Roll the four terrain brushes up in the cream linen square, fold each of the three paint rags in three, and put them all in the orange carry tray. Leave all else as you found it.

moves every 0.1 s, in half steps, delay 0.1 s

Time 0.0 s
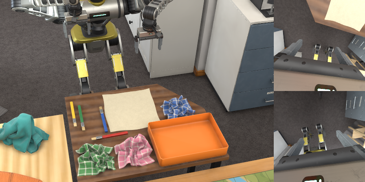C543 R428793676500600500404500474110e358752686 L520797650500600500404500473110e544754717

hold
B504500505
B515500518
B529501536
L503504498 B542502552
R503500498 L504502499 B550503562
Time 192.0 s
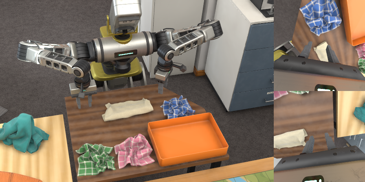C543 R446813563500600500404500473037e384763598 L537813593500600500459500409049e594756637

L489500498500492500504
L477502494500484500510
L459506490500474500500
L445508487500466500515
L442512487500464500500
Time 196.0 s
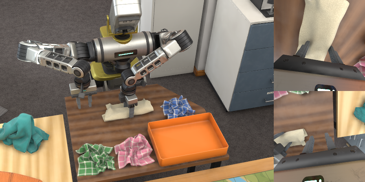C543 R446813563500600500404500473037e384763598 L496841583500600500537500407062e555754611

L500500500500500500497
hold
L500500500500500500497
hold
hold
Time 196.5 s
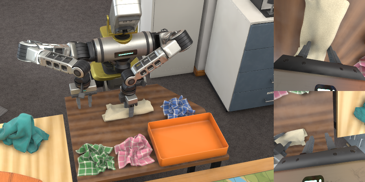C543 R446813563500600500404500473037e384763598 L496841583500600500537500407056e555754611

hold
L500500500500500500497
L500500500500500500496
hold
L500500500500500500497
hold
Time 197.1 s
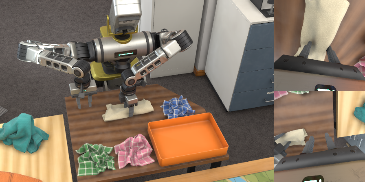C543 R446813563500600500404499473037e384763598 L496841583500600500537500407049e555754611

L500500500500500500497
hold
hold
L500500500500500500497
hold
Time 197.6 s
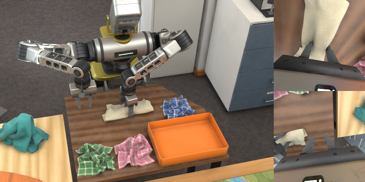C543 R446813563500600500404499473037e384763598 L496841583500600500537500407043e555754611

L500500500500500500497
hold
L500500500500500500497
hold
hold
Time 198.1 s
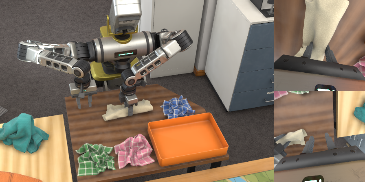C543 R446813563500600500404499473037e384763598 L496841583500600500537500407038e555754611

L500500500500500500497
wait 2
L500500500500500500496
L500500500500500500509
L500496500
L500490500
L500476500
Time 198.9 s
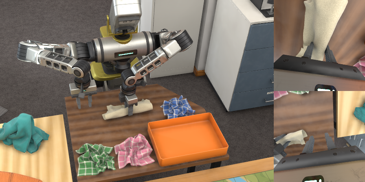C543 R446813563500600500404500473037e384763598 L496841583500600500537500407037e555754611

L502462499
L504450499
L508444497500496500500
L515438494500492500500
L526434492500486500500
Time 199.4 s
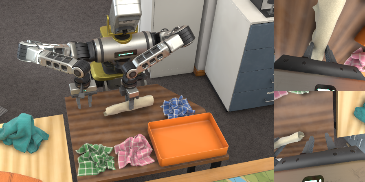C543 R446813563500600500404500473037e384763598 L498829583500600500539500408037e557751614

L529440492500482500500
L524454493500484500500e513482522
L514472495e506488515
L506488498500496500500e502494506
hold
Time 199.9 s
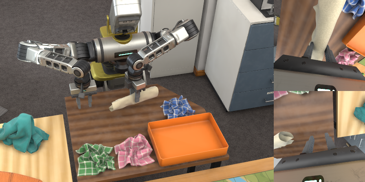C543 R446813563500600500404500473037e384763598 L503817581500600500549500413037e562746620

L500500500500500500500
hold
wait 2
L511492492499502498500
L528482480495504496500
L549468465491508494500
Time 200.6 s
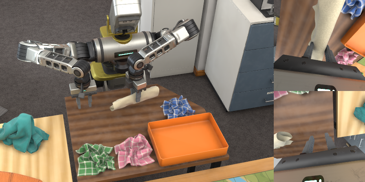C543 R446813563500600500404500473037e384763598 L505816580501600499548499412037e562746620

L564460455488510494500
L572464447485510493500
L576474444483512493500
L581486441480512492500e531504517
L583494437480512492500
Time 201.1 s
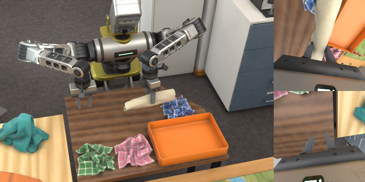C543 R446813563500600500404500473037e384763598 L523807567506599485539484409037e571746624

L585496433477512492500
L588498431476512490500
L585498430476510490500
L580498429474510491500
L573500427473508492500e524518503
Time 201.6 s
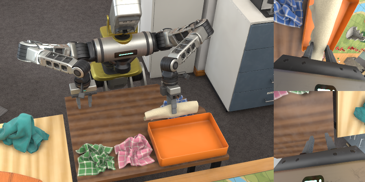C543 R446813563500600500404500473037e384763598 L547807548511593464527462411037e580750627

L568504426473506492500e518518497
L560514426473506492500e514522492
L554524428473506492500
L542532438477504494500
L528536449480502497500
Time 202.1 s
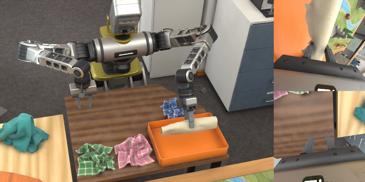C543 R446813563499600500404499473037e384763598 L564810529515580442519440422037e585756626

L515542462486502498500
L506546474492502499500e508538480
L503540483
L503528493
L499512498
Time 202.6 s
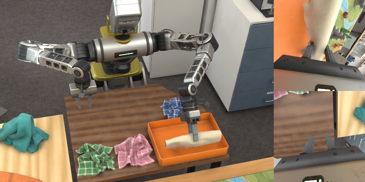C543 R447813563499600500404499473037e384763598 L567821521515575435517433427037e587765621

hold
hold
hold
hold
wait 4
L500502497
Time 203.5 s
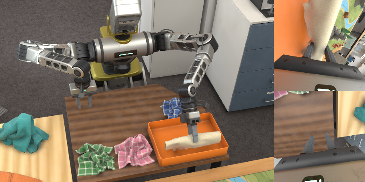C543 R446813563499600500404499473037e384763598 L567822521515575435517433427037e587766621

L503508493
L503516490
L501522492
L499524498
L496522508
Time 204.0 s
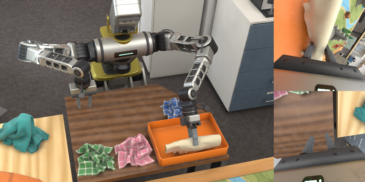C543 R446813563499600500404499473037e384763598 L567826519515575435517433427037e587768619

L496520515e513512505
L495520521e520518508
L495520521
L496518522
L494516523
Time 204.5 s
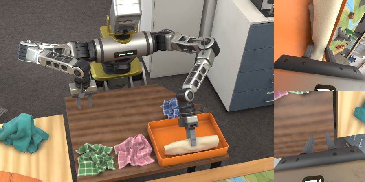C543 R446813563500600500404499473037e384763598 L566832524515574435517433427037e590771620

L494516523
L495516521503500500500
L497514520506500501500
L498512514514498502500
L499508506522498504500
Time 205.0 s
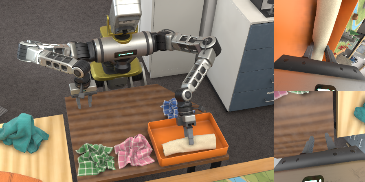C543 R446813563500600500404500473037e384763598 L565836529515577437517436425037e592771623

L498506501529500506500
L498506501530500508500
L500506500530500508500
L499506498529502506500
L500506497528500505500
